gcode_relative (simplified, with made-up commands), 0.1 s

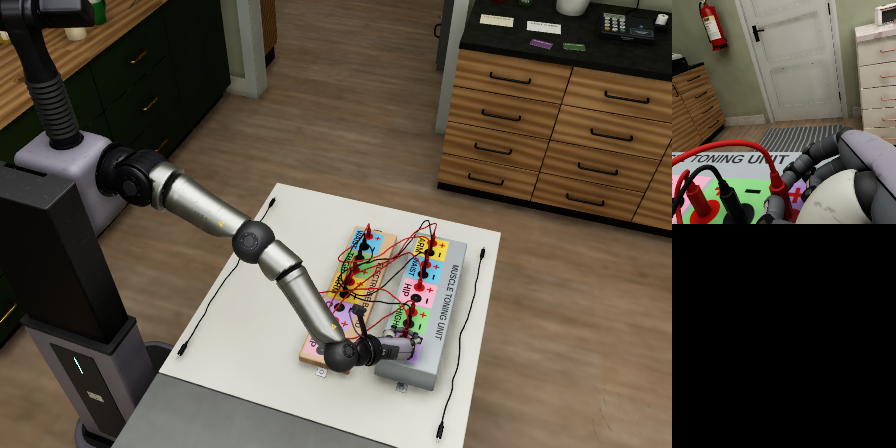R 83 -770 98, 88 -4 -47, -5 -100 -1, 1, tips 16 29 90, 16 47 92, 6 38 52, -8 37 47. Base. Camera -706 -878 1185, 68 24 -69, 34 -94 1

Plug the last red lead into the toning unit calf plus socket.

G91 G1 X-0.4 Y0.8 Z-1.9 A-2.7 B0.1 C0.0 S0.4
